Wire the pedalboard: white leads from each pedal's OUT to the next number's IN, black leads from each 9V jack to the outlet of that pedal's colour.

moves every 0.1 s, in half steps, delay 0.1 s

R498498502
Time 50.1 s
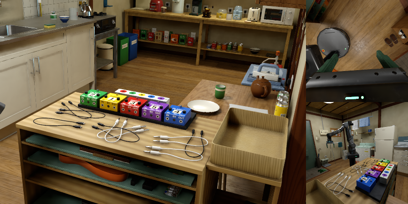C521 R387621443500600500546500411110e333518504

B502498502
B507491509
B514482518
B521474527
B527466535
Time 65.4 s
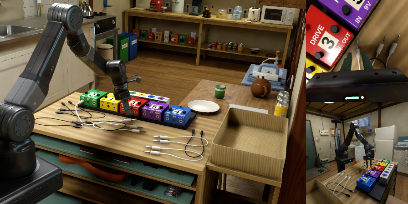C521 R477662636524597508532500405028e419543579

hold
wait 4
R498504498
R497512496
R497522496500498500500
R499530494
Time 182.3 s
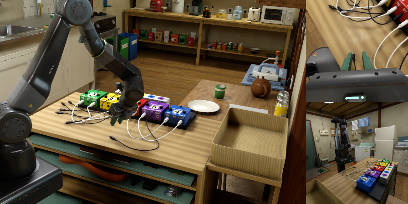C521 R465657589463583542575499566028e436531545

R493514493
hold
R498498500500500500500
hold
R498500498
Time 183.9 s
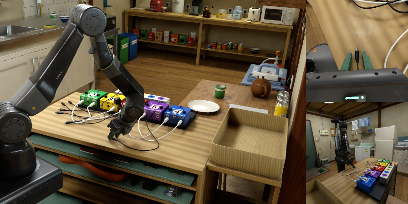C521 R464671587459582540570500572028e446540550

hold
R498498500500498500472
hold
hold
R498500498
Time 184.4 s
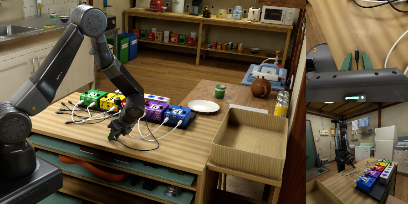C521 R464672587458582540569500572028e446540551

hold
hold
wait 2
R498492498
R498480500500500498500
R503458505495496495500
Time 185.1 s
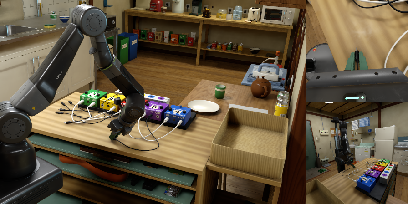C521 R464671587459582540569500572011e446540551

R509440513489490488500
R517424523481478477500
R526416536476470470500
R538422554474464462500
R547438568475462456500
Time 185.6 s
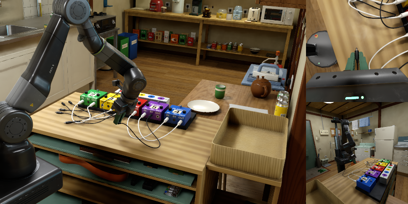C521 R469653593469593520556500583011e432531550

R556460582476462452500
R564480595480462451500
R570492604485460448500
R571496608489460447500
R572496610491460447500
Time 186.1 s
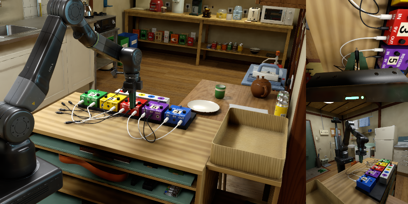C521 R485645618511599498522500598011e423534564

R572496610495460446500
R570496612501460447500
R570494614503458446500
R571494616507458445500
R568494615512460449500
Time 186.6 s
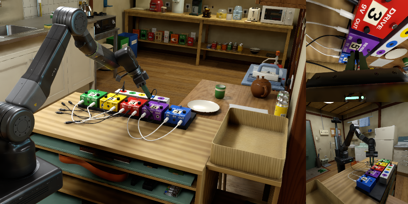C521 R504643648556583508486501599011e423546580

R560498604513464454500
R548506584513470463500
R530520555511478475500
R516528529508486488500
R508526509503494495500
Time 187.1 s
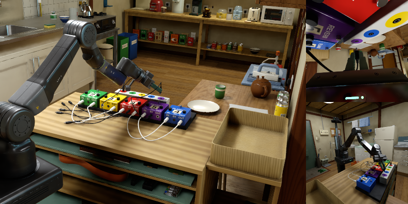C521 R516644671574559532461500592011e430559588

R505518497
R501508496
hold
hold
hold
hold
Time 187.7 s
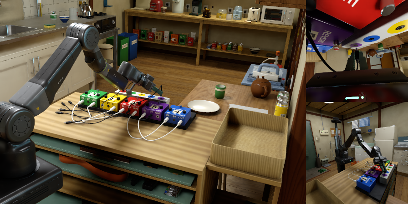C521 R517648672574558533459500591011e433562589

R499504496
R501510496
R501514496
R500516498
R498518498
R500524498
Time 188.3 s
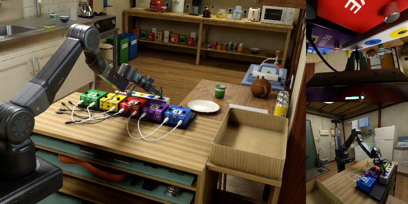C521 R517650672575557533459500591011e434563590

R499526496
R500528498
R500528498
hold
hold
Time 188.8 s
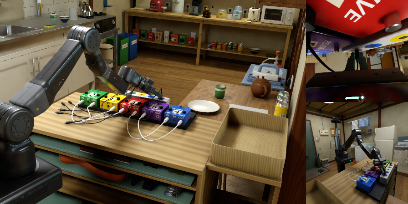C521 R517652672576556534460500591011e434565590

R499508496
R499500496497500505514
R499498496
hold
hold
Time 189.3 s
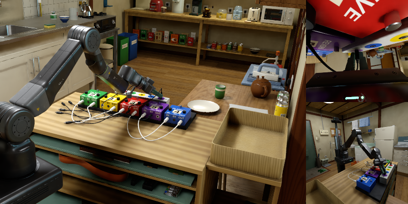C521 R517652672575557533459500591011e434565590

R498498498500500500500
R498496498
hold
R493492493
R482484490
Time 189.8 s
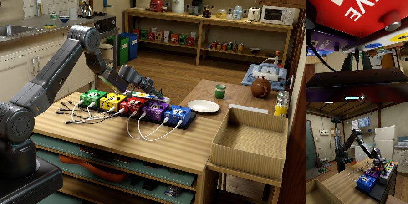C521 R517652672575558533460500591025e434564590

R466470484
R453460479
R448444476500500502500
R445434472499502504500
R436434468496504511500
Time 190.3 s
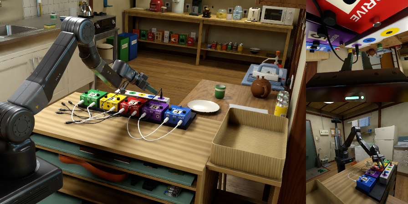C521 R508643667574558533459500591025e428554585

R425444464491508518500
R409464455489510527500
R391486447486512533500
R382500441485514538500
R377506439487514537503
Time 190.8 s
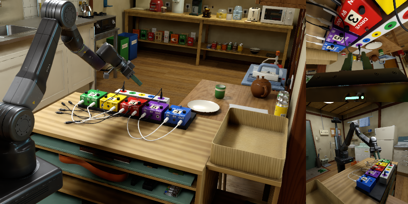C521 R486631657564573524466499594025e412538576

R377508439488514539500
R375506440488514539500
R376504442490514539500
R376504442492514538500
R376506442492514540500
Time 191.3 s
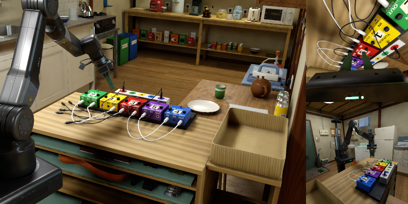C521 R454633641538592509478500597028e399529566

R378510443492514540500
R390528449494514540500
R399548455494514540500
R413574463494514542500
R424592469496514542500
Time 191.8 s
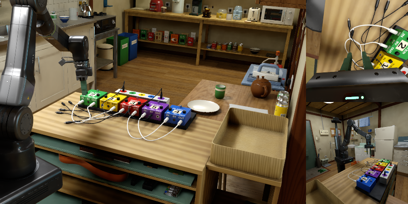C521 R423639628504600501490500600028e394524559

R439596474499514535500
R453584479500510529500
R468558484500506518500
R484534491500504510500
R493514495
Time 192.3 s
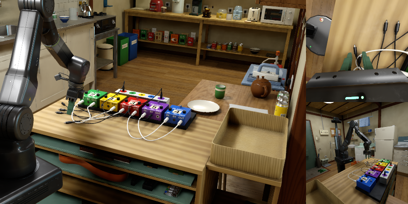C521 R408661622476597500500500600028e397530569

R499504496
hold
hold
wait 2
R500506498501498496497
R499514496501496494493
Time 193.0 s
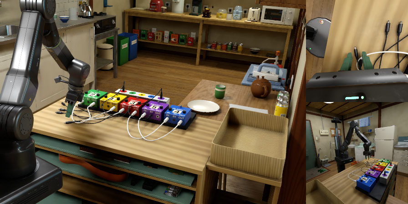C521 R407663621474597500501500600028e397531571

R501524494502494487500
R503530493501492485495
R501532494500492488500
R501530496500496492500
R501522496
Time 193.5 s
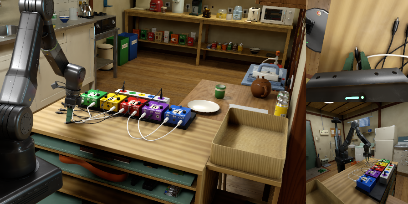C521 R408669620484599499495500600019e395534575

R500512498502500498500
R500504498
hold
hold
R500498498500500500481
hold
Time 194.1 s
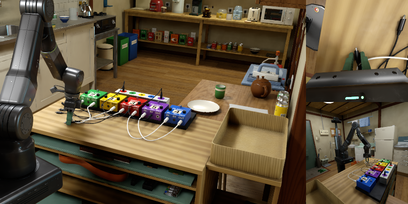C521 R408673620486599500495499600019e394535577

hold
hold
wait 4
R500490498
R501480496
R507460494500504500500
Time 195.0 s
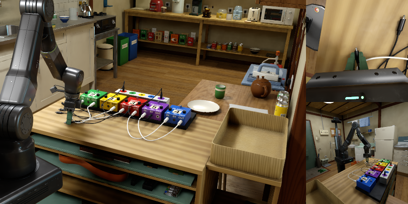C521 R408672620486599500495500600011e394535576

R516444489500508500500
R536434478500514502500
R555436468500522502500
R577450460500526502500
R592470452498528502500
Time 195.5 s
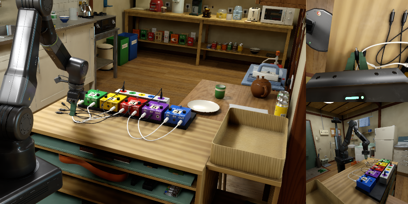C521 R415658616485599502505499600011e397527564

R604488448498530502500
R609496445500530500500
R611498443500530500500
R609500443500530500500
R609500443500530500500
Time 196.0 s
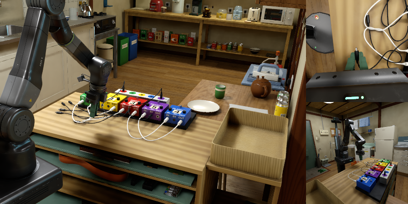C521 R442654603484599506532500595011e410526556

R609500443500530500500
R609500443500528502500
R609500443500528502500
R609500443500530500500
R609500445502530500500
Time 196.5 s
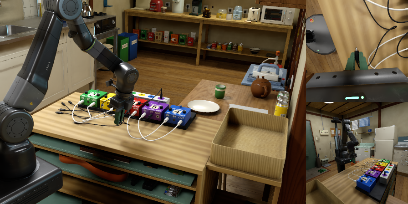C521 R472655588484598511556500583011e426529551

R607500445502530500500
R609498443500530500500
R609498443500530500500
R609498445500528500500
R607500445502530500500
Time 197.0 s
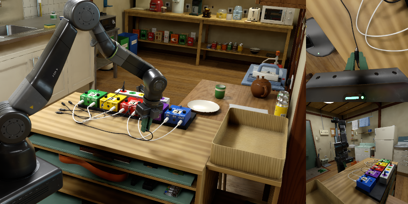C521 R502655573487598516577500564011e443535544

R607500445502530500500
R609498443502530500500
R607498445500530500500
R604498450500530500500
R594498460502528500500
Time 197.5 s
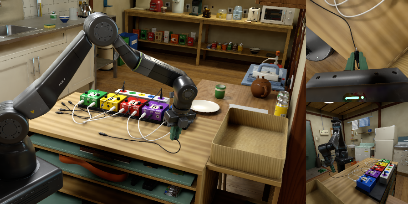C521 R532655559491598520592500540011e460546537

R567498490502528500500
R538498527502530498500
R502496571502530498500
R477496599502530500500
R464496614502530500500
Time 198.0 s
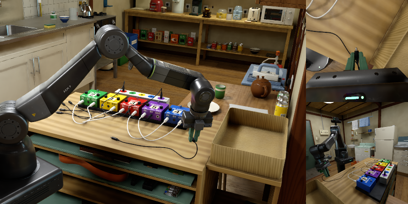C521 R547655561497597523599500514011e467554538

R461498616502530500500
R459496617502528500500
R459498617502528500500
R460500614504530499500
R462504612504530499500
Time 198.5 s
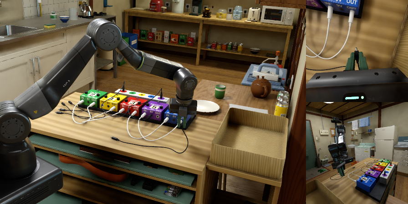C521 R537655592503597524599500487011e458551552

R469516596502526500500
R475528579502522500500
R487536554502514500500
R492536532502508500500
R497528515
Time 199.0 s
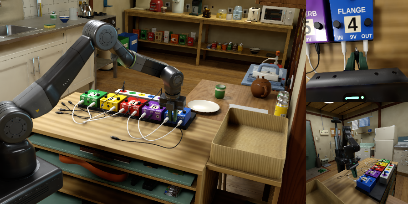C521 R530660615509597524594500466011e454556565

R499514506
R500504502
R498500500
R498498498
hold
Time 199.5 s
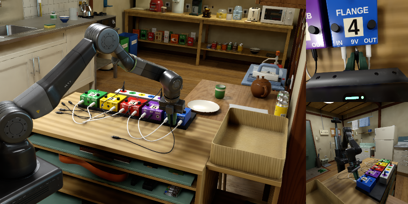C521 R530665618509596525593500464011e455558567

hold
R498498502
R500496508
R501496514
R503498516
R506500517
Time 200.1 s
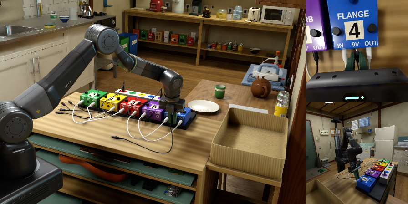C521 R531665619509597525593500464011e455559568

R506498521500500498500
R506498521
R507498523
R506498519
hold
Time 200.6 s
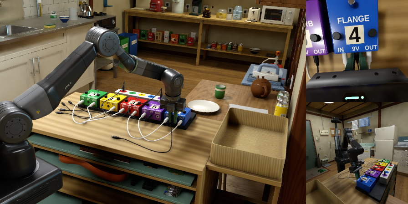C521 R531665621508597522593500464011e455562570

hold
R501498506
R497498496504500497514
R497498495
R495498497
R496498499502500500500
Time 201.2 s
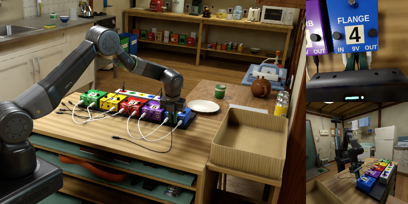C521 R531665621509597523593500464011e455561569

hold
hold
hold
hold
hold
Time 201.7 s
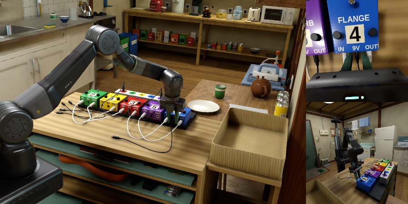C521 R531665621509597524593500464025e455560569

R498492498
R495482497500498500500
R488462492502490500500
R479444488504480499500
R464428483508466498500
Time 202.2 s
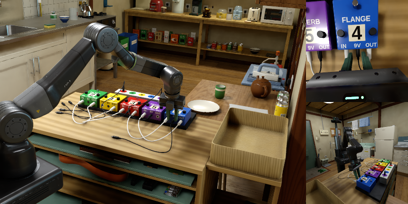C521 R530659620508596525595500469025e454558567

R447424478510452498500
R430432469512442498500
R415450462514438499500
R401472455513436503500
R392486451513434505503
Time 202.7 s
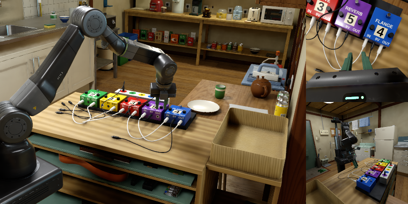C521 R513643612495593536599499516025e445542556

R387496448513434505500
R387500446512434508500
R389506447510434508500
R396518450508434511500
R406538452508434511500
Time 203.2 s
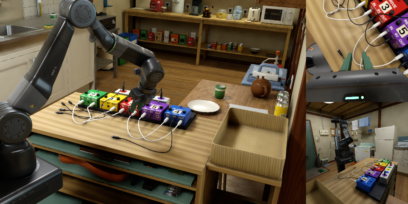C521 R484643598468588535572499569028e437533548

R420558457507438513500
R438568466504446511500
R456566476502456510500
R472550483501472506500
R486530491500486502500
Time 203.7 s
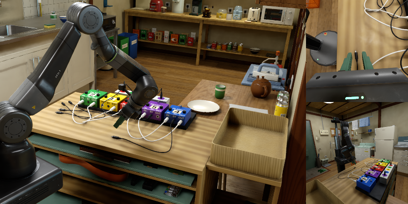C521 R467659590446582517531500595028e442539554

R493512495
hold
R498500498500500500500
hold
hold
R500504500
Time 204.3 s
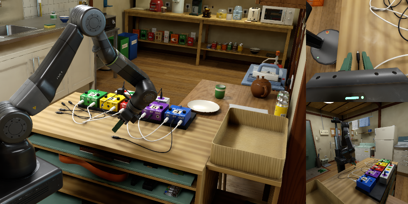C521 R466662589445582516527500596028e444541556

R500512500
R502524500500502500500
R502532500
R500532500
R500530500502502500500
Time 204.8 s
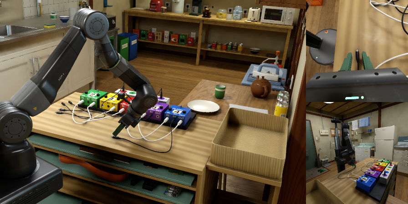C521 R467667589445582516528500596028e447544557

R498520498
R498512498
hold
hold
R500498500500500498472
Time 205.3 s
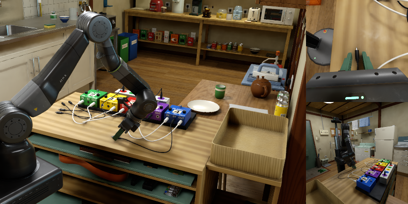C521 R467672589445582517529499596028e449547559

hold
R498500498
hold
hold
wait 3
R498492498
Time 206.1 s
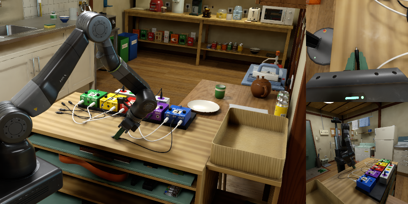C521 R467672589446582517529499596010e449547559

R498482500
R501466506497498496500
R504450511496494489500
R511430522496490478500
R515418534494486469500
